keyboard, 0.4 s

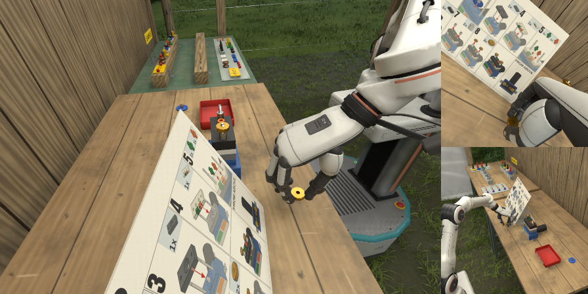R 145 387 309, 1 100 1, -100 1 3, 20, tips 22 42 177, 30 83 179, 6 83 178, -18 76 173, -39 79 155. Camera 439, -3 63 78, 100 6 0

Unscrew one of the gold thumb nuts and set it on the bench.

> f31 x15
